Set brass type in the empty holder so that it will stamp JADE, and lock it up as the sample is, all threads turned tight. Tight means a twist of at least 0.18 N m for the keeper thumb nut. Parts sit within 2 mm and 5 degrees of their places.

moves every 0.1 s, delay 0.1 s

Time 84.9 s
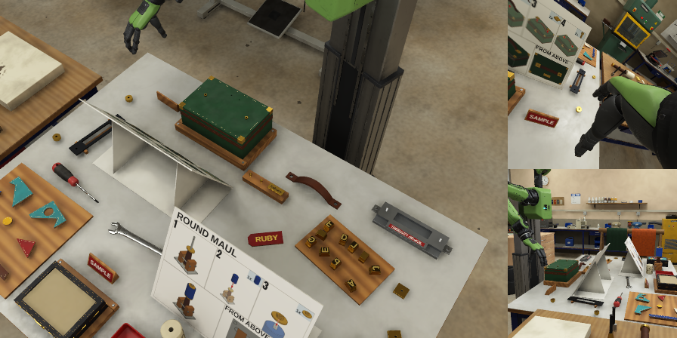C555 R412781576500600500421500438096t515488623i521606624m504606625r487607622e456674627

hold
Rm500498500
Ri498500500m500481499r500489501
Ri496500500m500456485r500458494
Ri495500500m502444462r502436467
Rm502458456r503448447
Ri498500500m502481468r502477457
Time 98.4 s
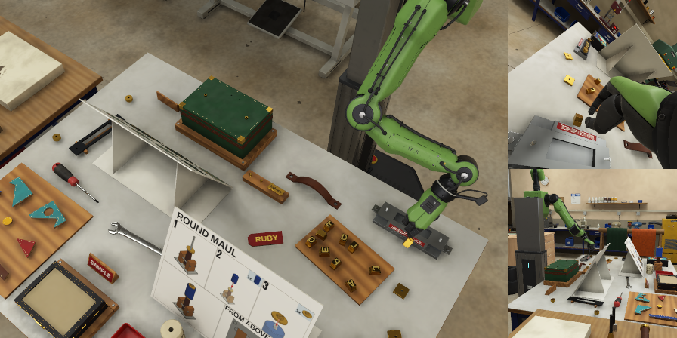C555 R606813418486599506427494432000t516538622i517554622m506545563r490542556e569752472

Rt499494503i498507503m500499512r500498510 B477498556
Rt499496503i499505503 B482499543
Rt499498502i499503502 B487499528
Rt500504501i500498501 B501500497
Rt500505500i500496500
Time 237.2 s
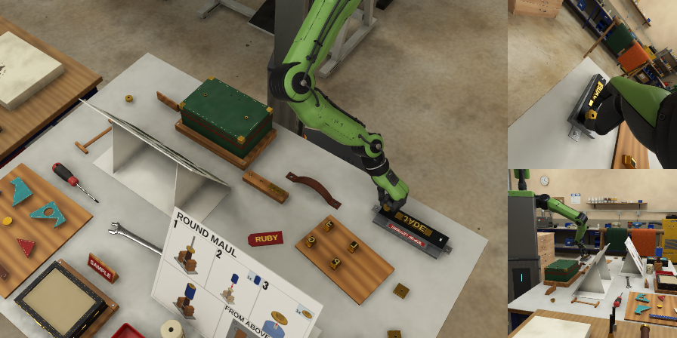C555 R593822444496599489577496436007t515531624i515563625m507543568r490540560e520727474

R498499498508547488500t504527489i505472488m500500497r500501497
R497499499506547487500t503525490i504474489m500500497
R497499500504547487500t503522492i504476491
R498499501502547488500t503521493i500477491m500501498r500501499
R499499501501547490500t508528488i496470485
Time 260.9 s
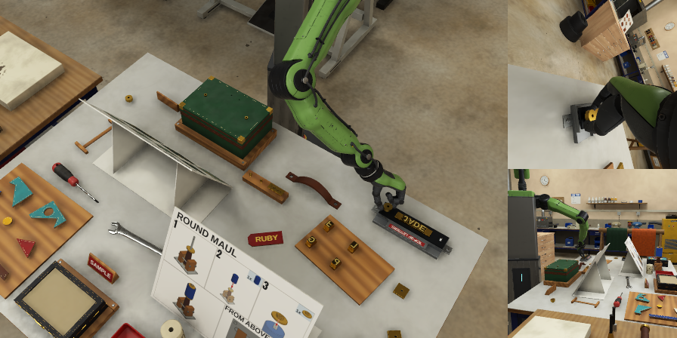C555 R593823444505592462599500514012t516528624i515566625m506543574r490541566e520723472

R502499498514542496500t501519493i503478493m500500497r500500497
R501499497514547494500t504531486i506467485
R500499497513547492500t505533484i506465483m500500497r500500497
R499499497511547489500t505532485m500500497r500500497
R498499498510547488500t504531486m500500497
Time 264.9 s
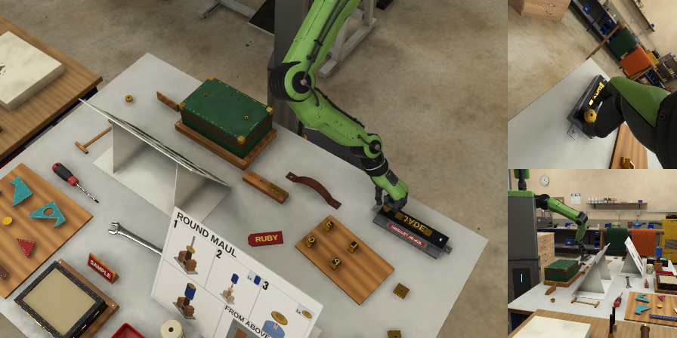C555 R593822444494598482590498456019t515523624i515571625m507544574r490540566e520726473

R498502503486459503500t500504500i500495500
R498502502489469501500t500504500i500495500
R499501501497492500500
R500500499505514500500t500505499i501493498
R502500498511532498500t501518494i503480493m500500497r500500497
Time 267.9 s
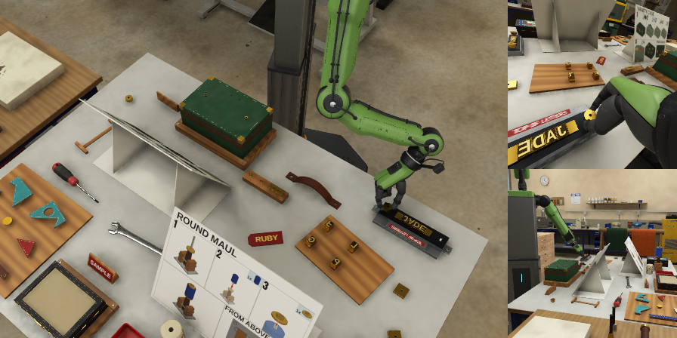C555 R592823444504593464401500487010t516529625i515563625m507545563r490544556e551763494

R497498498506458502500t500497500i500503500
R498498497506451503500t500496500i500504500
R499499497504449504500t499496500i500505500m500498503r500498504
R501500498503449506500m500498507r500497506
R502500499502449508500t499499500i500503500m499499509r500497507
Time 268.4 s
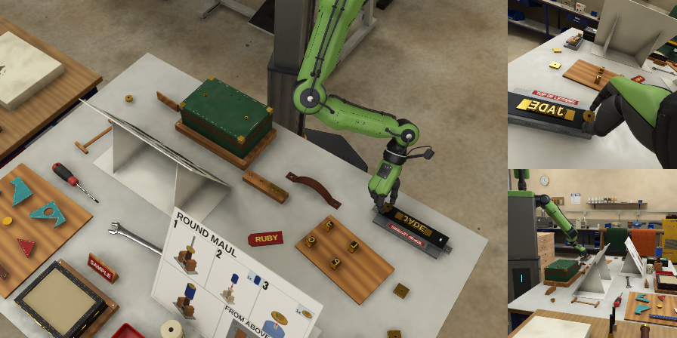C555 R592822444520596482433500426018t517523625i515568625m507545563r490543557e531754490

R503499499501450509500r500499506
R503499499499450510500t499501500m500500502
R503500499498450512500m500500502r500500503
R502500500496451513500m500500502
R503500501494452513500
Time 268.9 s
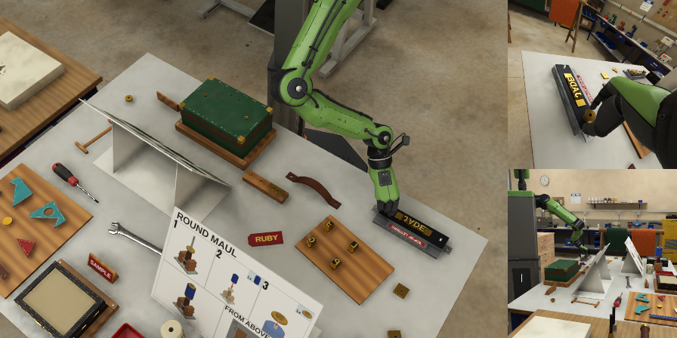C555 R592822444507600498528496404019t515523625i515571625m506543572r490540566e520734478

R502500502492451513500
R502500503490451512500
R501500503489451510500t500506500i500496500m500500501
R500501503487451508500i500495500
R498501503486453506500t500506500
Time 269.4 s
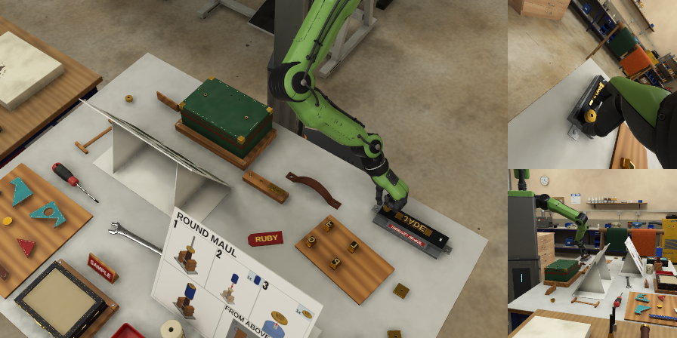C555 R593822444494598482590497456018t515524625i515570625m506543574r490540566e520726473

R498502503486460503500t500505500i500495500
R498502502488470501500t500502499i500499499
R499501501496492500500t501515495i502486496m500500498r500500498
R501500500505514499500t502527489i504475490m500500497r500500497
R503499498512532498500t503533485i505467485
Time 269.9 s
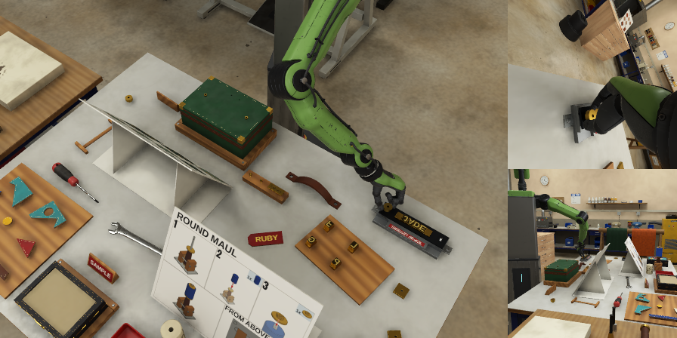C555 R592823445505592462599500513009t516530624i516566625m506543574r490540566e520724473

R502498497515542496500t504534484i505467484m500500497r500500497
R501498497514546493500t506534484i505467484m500500497r500500497
R500499497513547492500m500500497
R499498497511547490500t505532486i505469486m500500497r500500497
R498499497510547489500t503528488i505471487m500500497
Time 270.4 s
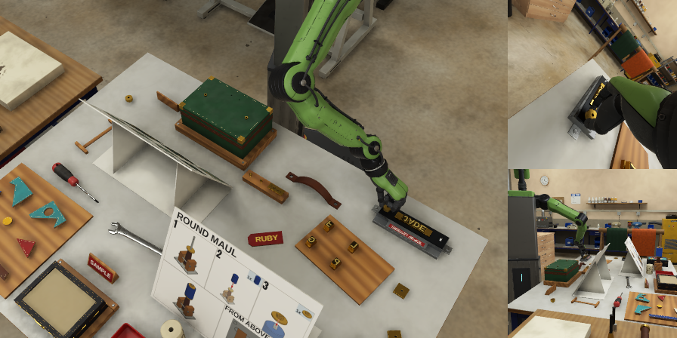C555 R593823444495599487582497443007t515532624i515564625m506543569r490540561e520728474

R498499498508547488500t502525490i505473489m500500497r500501497
R497499499506547488500t501523492i504476491m500500497
R497499499504547488500t501521492i502477491r500501498
R497499500502547489500t501520493i503478492m500501498r500501498
R497499501501547490500t501520493i503479493
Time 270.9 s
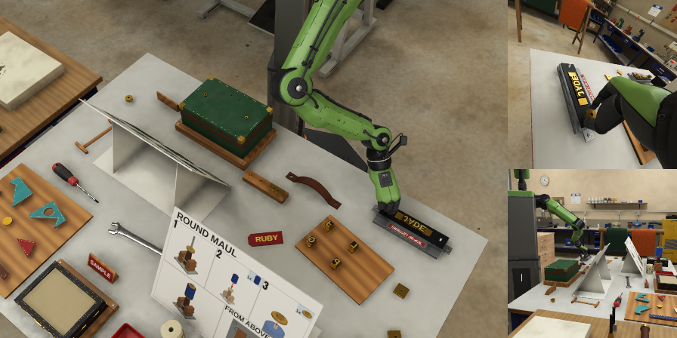C555 R593823444513599498509497400007t516532624i516565625m506543565r490541557e521739481

R497499502500548491500m500501499r500501499
R498499502499548493500m500501499r500501500
R498500503498547494500t500520493i503480493r500501500
R499499503496547496500t500520493i502482493
R499499503495547497500
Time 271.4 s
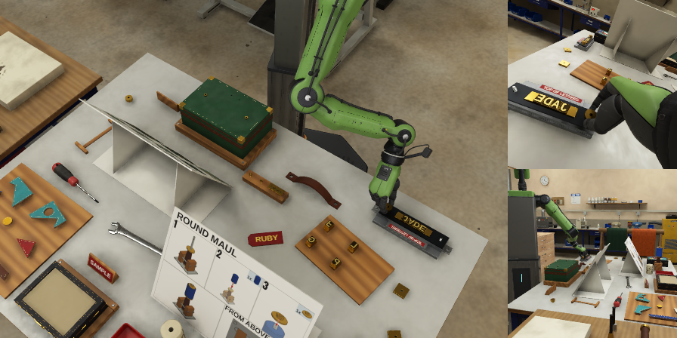C555 R593823444520596481429501430009t516531624i516564625m506545563r490543556e533755491

R500500503495542499500t500519494i502483494
R500500504495534500500i503484494
R500499503496520500500t501522492i503482493
R499499502i503481493
Rt501523492i503480493
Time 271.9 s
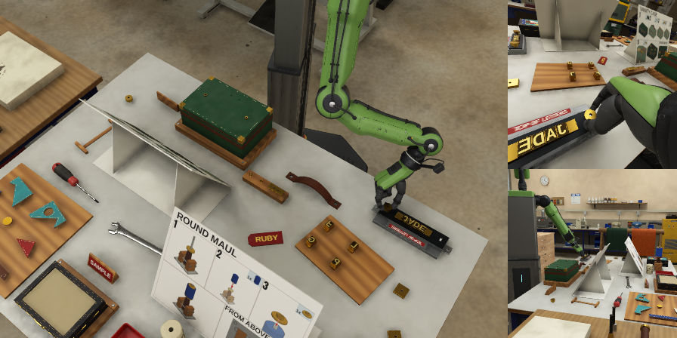C555 R593823444504593464401500489009t516530624i516563625m506545563r490543556e551763494

Rt501525491i504479492
R498499502501498501500t501519493i503484494
R498498501502491500500t500507498i501494498
R497497501503482500500t500499500i499501500
R496497500505468501500t499498500i499502500
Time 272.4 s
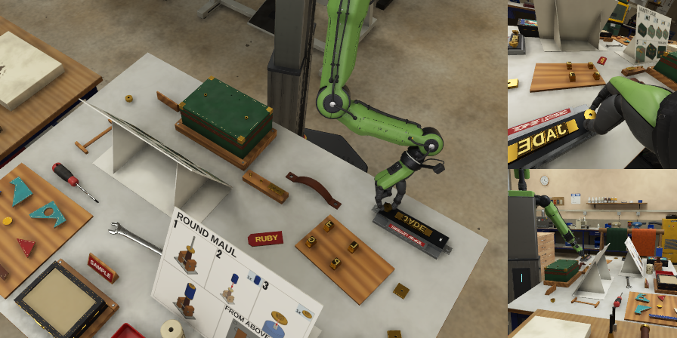C555 R593823444506594465402500482010t517529624i516564625m506545563r490543556e548762494

R497498498506456502500t499497500i500503500
R498499497505450503500t499497500i500504500
R499499497504449505500t499495499i500505500m500499505r500498504
R501499498503449507500t499496500m500499506r500499505
R502499499501449508500t499498500m500500506r500499505
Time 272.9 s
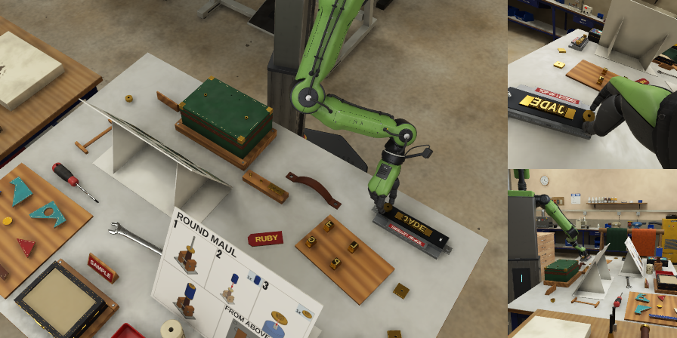C555 R592822444520597483437499422017t516524625i515568625m506545563r490543557e530753489

R502500500500449509500m500500506r500499506
R502500500499450511500m500500505
R503500500497451513500m500500502r500499504
R503499501495451513500m500500502
R503500502494451513500
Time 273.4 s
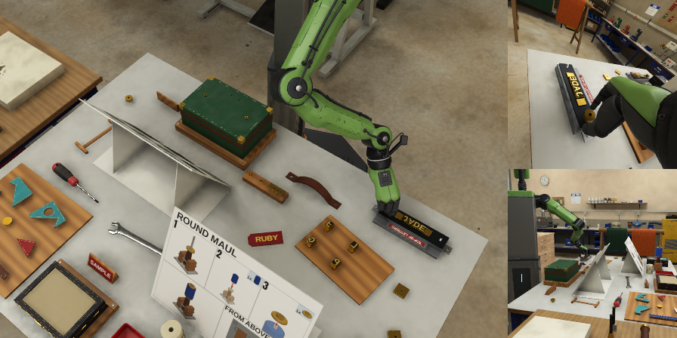C555 R592822444508600497525496403020t515522625i515571625m506544572r490540565e520736480

R502500502492451512500
R501500502490451511500m500500501
R500500503488453509500
R500500503489460507500
R499500502491469504500
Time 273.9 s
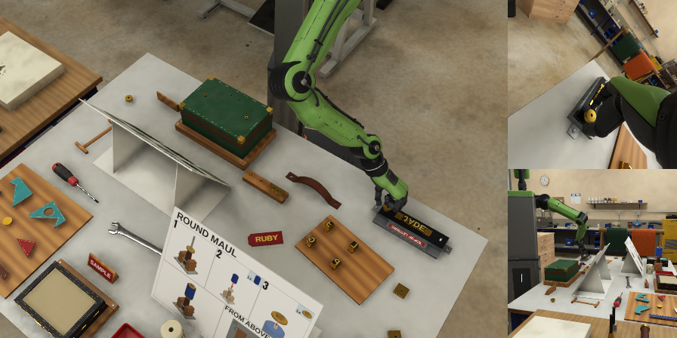C555 R593822445494598481592498461020t515522625i515571625m507544574r490540566e520725473

R499500501495482502500
R499500501498494500500
hold
hold
R500499500500500500500
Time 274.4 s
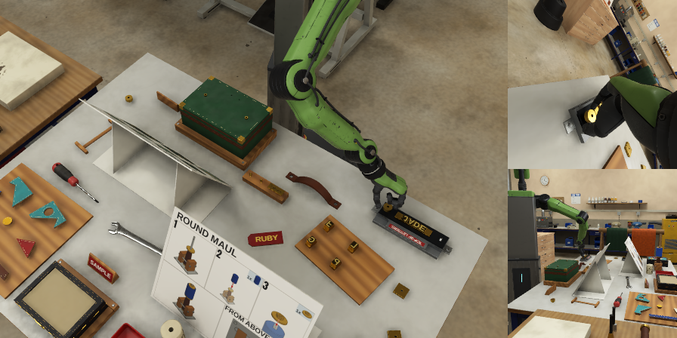C555 R593822445498596471599499489020t515522625i515571625m507544574r490540566e520723472

hold
hold
hold
R501501500499500500500t500503499i500499500
R501502500t501510498i501493499m500500499r500500499
R501502500499501499500t500505500i500497501m500500501r500500501
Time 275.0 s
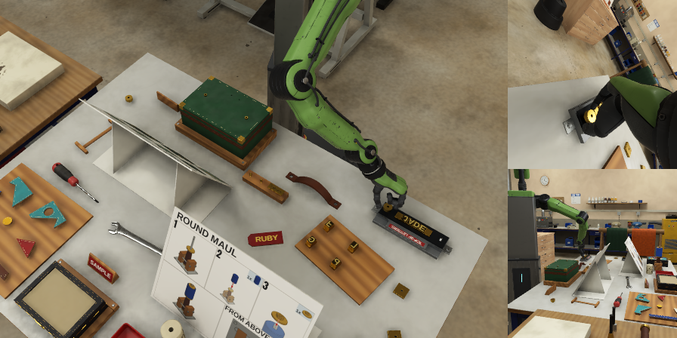C555 R593823445498595470599499490018t515524624i515570625m507544574r490540566e520724472

Ri500498501r500500501
R500500500500500500500t499496501i499498501r500500501
Ri500495500
Ri500494500
Rt501508499i501492498m500500499r500500499
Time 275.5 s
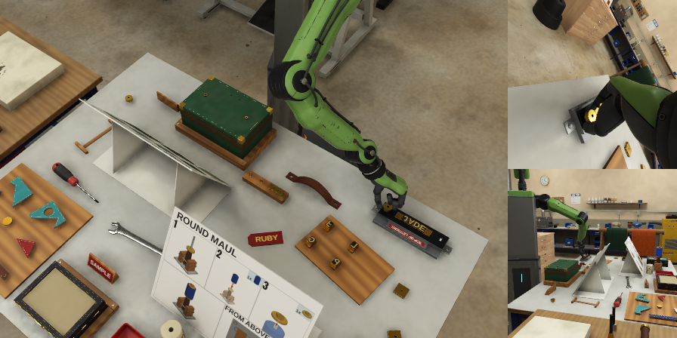C555 R593823445498595470599499489015t515525624i515565626m507544575r490540567e520725473

Rt502522494i503480493m500500497r500500497
Rt503532488i505470486
Rt503533486i506467484m500500497r500500497
R500499500500501500500t503533486i506467483m500500497r500500497
R501499499502506499500m500500497
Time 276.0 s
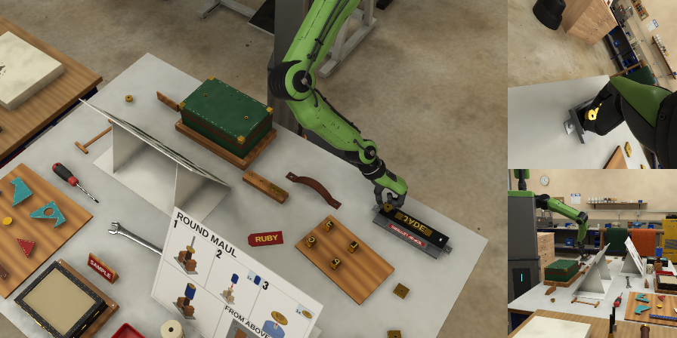C555 R593823445498595470599499489008t516530624i517563625m507544571r490540563e520725473

R500500498504513499500m500500497r500500497
R500499497506520498500m500500497r500500497
R500499496507525496500
R499500496508527495500m500500497r500501497
R499499496507527495500
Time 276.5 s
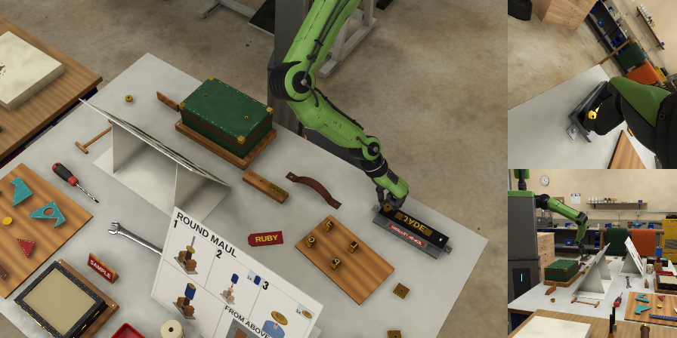C555 R593823445495598481591497459007t517531624i516562625m507544567r490540559e520726474

R498499496506526495500m500500497
R498500496506527494500r500501499
R497500496506527494500
R497499497505527494500m500501499r500501499
R496499497504527494500
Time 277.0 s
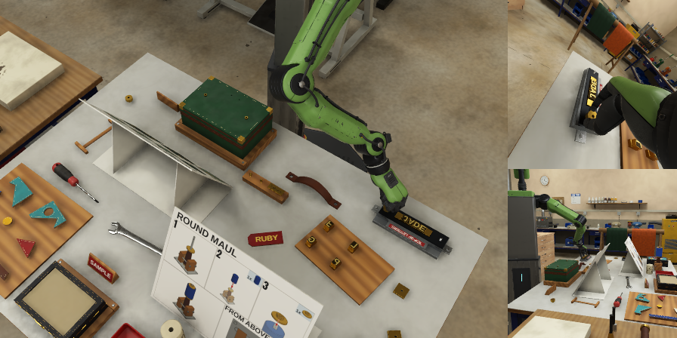C555 R594823444501600495557495418006t517532623i516562625m507544563r490542556e520732477

R496499498504527493500
R495499498503527493500
R495499499503527494500
R495499499502523495500
R495499500501518496500t500530487i506467484r500501500
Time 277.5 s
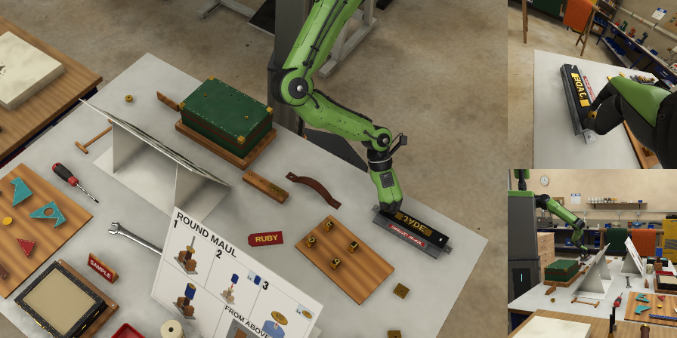C555 R594823444511599498517496402007t517532623i516562625m507545563r490543556e520737480

R495499500501511498500
hold
hold
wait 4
R494500501500505500500
R493500501500510499500
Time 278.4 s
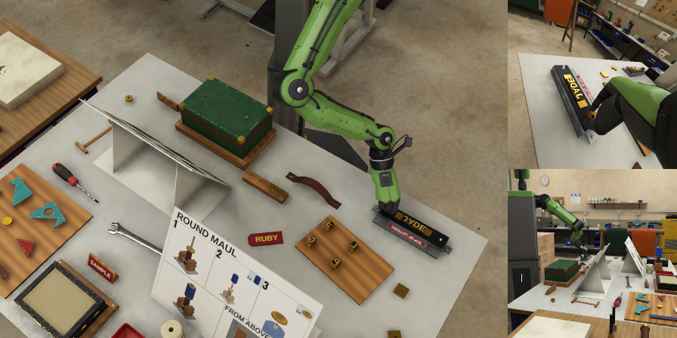C555 R594823444514599497505497400007t517531624i516561625m507545563r490543556e521740482

R493499502501515498500
R493500502501518497500
R493500502500520496500
R493500503500520496500
R493500503500520497500
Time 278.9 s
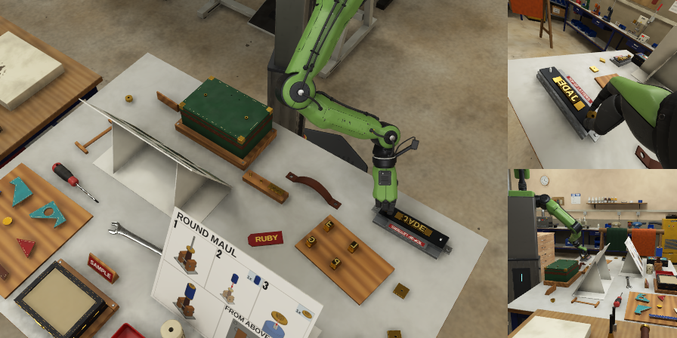C555 R594823444519598494479498402007t517531624i516562625m507545563r490543556e523745485

R493500503500519498500
R494500503500517498500
R494500504500513499500
R494499504500508500500
Rt499531486
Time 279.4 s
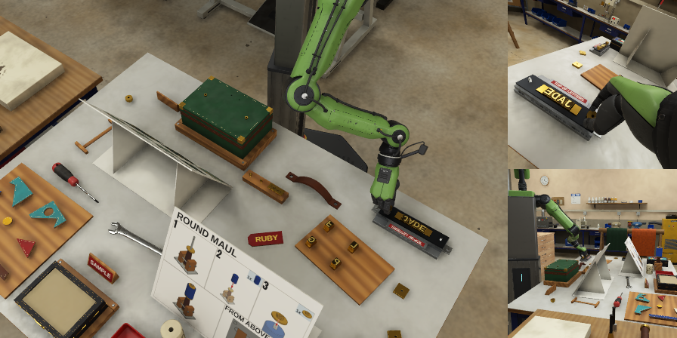C555 R593823443521597487451500413007t517531624i516561625m507545563r490543556e528750488

hold
R494500504
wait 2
Rt499517495i503483494
Rt500499500i500499500
Rt500499500i499501500
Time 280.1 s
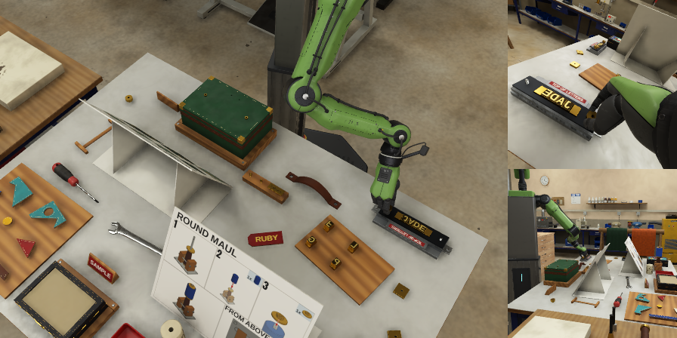C555 R593823443521597487448499414007t517531624i517561625m507545563r490543556e528751488

Rt499498500i499502500
Rt498498499i499502499
Rt498495499i500506499m500499503r500499502
Rt497495500i499507500m500499506r500499505
Ri499505500r500499505
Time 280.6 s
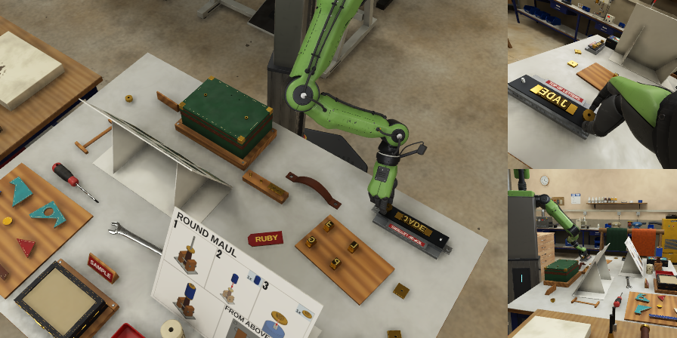C555 R591823444520597487448499415015t517525624i516566625m507545564r490543556e527751488

Rt498499500m499500506r500499505
Rm499500506r500499505
R500499500500496500500t500501500m500499504r500498504
R500497501500489501500m500500502r500499503
R500497500500478504500m500500501
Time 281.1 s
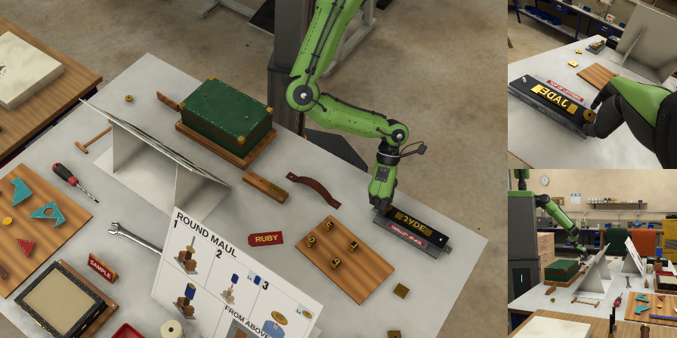C555 R592823444520597488452499412020t515522624i515571625m506543573r490541565e526749488

R500498499500465507500
R501499499500458509500
R502500500499455511500
R503500500497455512500
R503500501496456512500
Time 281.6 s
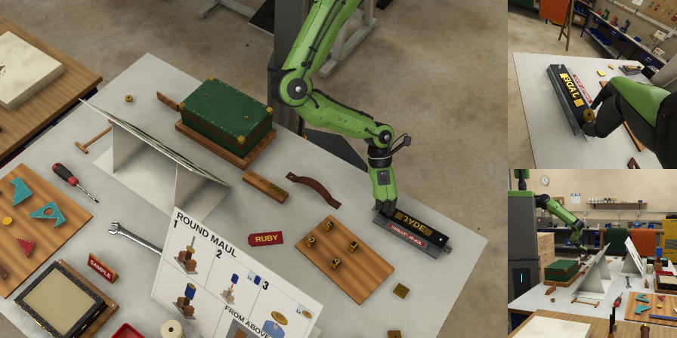C555 R592822444511599497511496401020t515522624i515571625m506543574r490541566e520738481

R502500502494456512500
R501500502493456511500
R501500502491456510500
R501500502490455509500
R500500503490459507500
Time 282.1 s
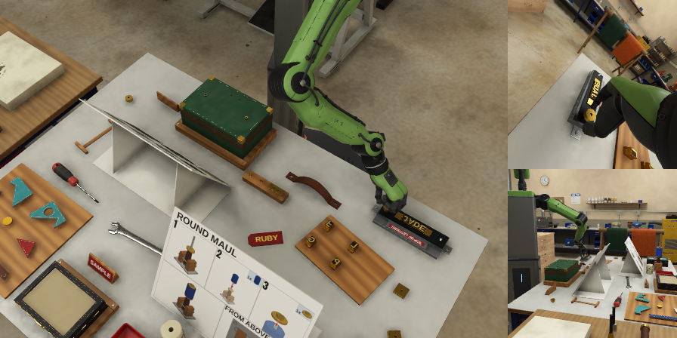C555 R592822445494599487581497441020t515522624i515571625m506543574r490541566e520727474

R499500503491467504500
R499501502493478502500t500503500i500498500
R499502501496490501500t500511498i501490498m500500499r500500498
Rt500504500i500496500m500500501r500500501
R500501501500500499500t500503501i500500501r500500501
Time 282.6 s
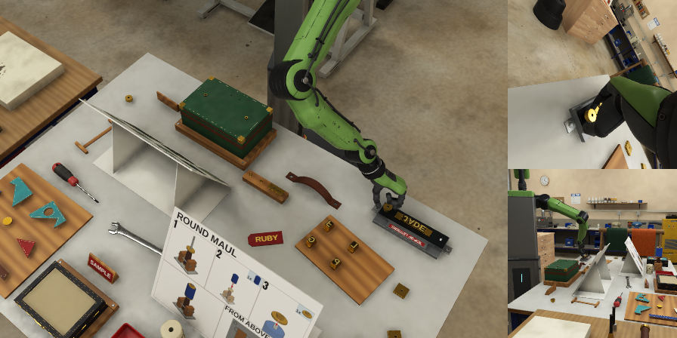C555 R592823445497596471599500489015t515526624i515569625m506543573r490541565e520724472

Rt500500501i500503501
R500500500t500503500
Rt500505500m500501500
hold
Rt500504500
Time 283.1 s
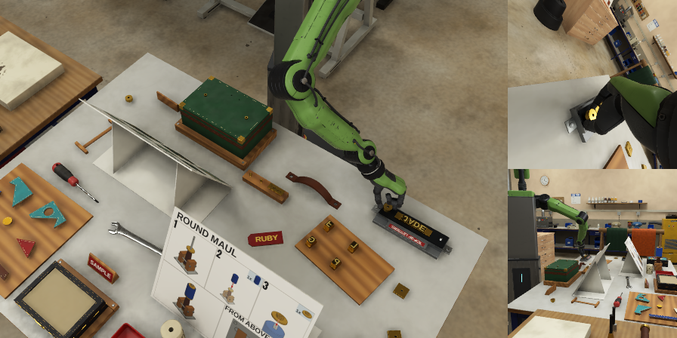C555 R592823445498596471599499489011t515530624i515570626m506543574r490541566e520724473

Rt500506498i500492498m500500499r500500499
Rt501518493i502480494m500500497r500500497
Rt503529487i504470488
Rt504532485i505468487m500500497r500500497
Ri506469487m500500497r500500497
R501499500501503500500m500500497
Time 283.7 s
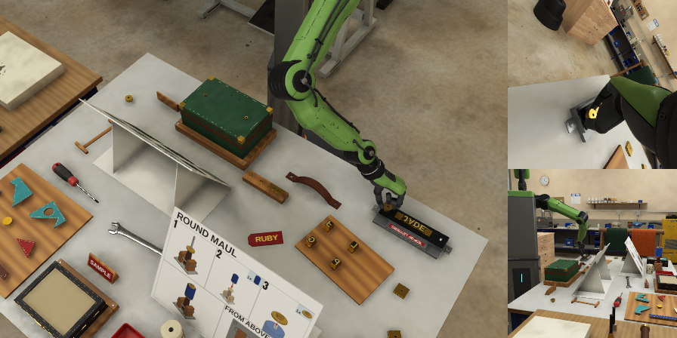C555 R592823445498596471599499489006t515534624i516566625m506544571r490541563e520724473

R501499500502508499500m500500497r500500497
R501499499504513499500m500500497r500500497
R501499499506518498500
R501499498506521497500m500500497r500501497
R500499498506522497500
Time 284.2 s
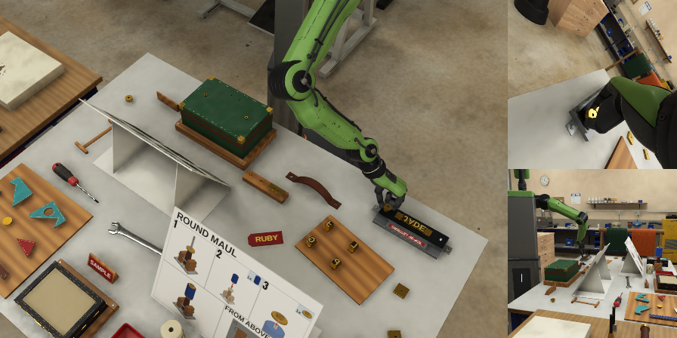C555 R592823445495597477596498472006t515534624i515566625m507544566r490541559e520725473

R500499498505521496500
R500499498505521496500m500501498r500501499
R499499498505522496500
R499499498505522495500
R499499498504522495500
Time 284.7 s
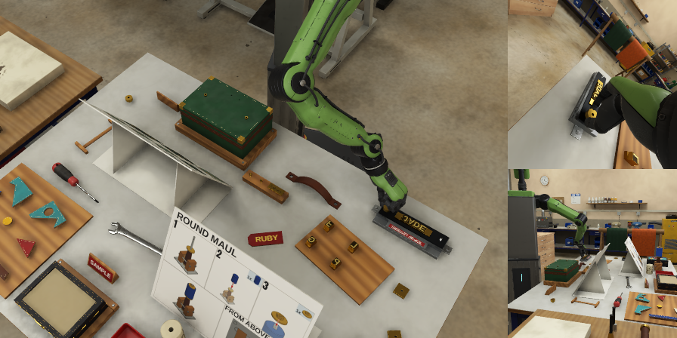C555 R593823445496599491575497434007t515534624i515566625m507545563r490542556e520729475

R498499498503522495500
R498499497503522495500
R497499498503522495500
R497499498503521495500
R496499498502522495500
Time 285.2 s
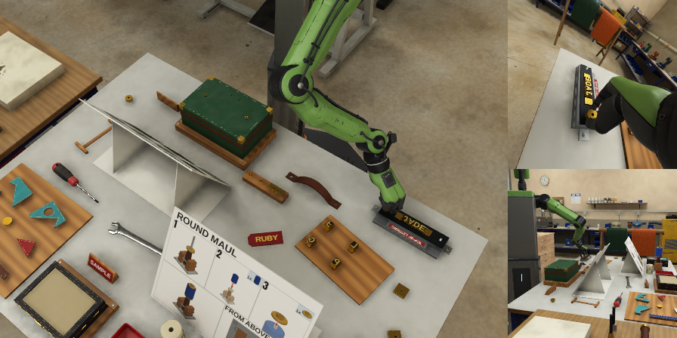C555 R593823445504600497543496410007t512533624i515566625m507545563r490542556e520734478

R496499498502522495500
R495500499502522495500t508533485r500501499
R495500499501522495500
R495500499501522496500t511533485
R494500500501521496500
